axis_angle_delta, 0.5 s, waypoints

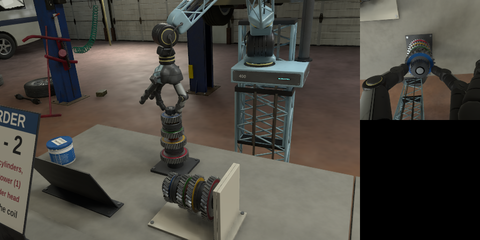R 683 -200 1196, 0 -1 -100, -16 -99 1, 54, tips 0 -39 176, 30 124 157, 0 38 178, -30 124 157. Base. Camera 1664 372 1628, -81 -44 -40, -45 89 -7

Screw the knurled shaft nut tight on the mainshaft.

position: 0.0 0.0 -0.2; rotation: 0.00 0.00 -1.00 10.1; gripper: 4.1; thumb: 0.0 0.5 0.0; index: 0.0 0.0 0.0; middle: 0.0 -0.7 0.0; ring: 0.0 0.0 0.1
base: 0.0 0.0 0.0
